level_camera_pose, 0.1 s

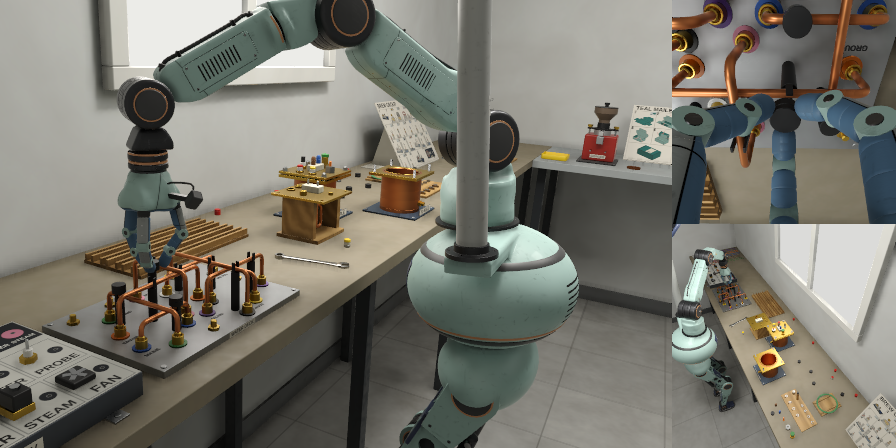R -279 340 909, 1 100 1, -85 1 -53, 18, tips 0 -16 147, 15 9 146, -15 9 146. Base. Camera 1306, 1 28 96, 100 -5 0
R430585477501600501415501447018t500500500i500500500m500500500 B500500500

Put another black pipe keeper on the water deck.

R430587476500600500415500448003t500504498i493497497m506497497
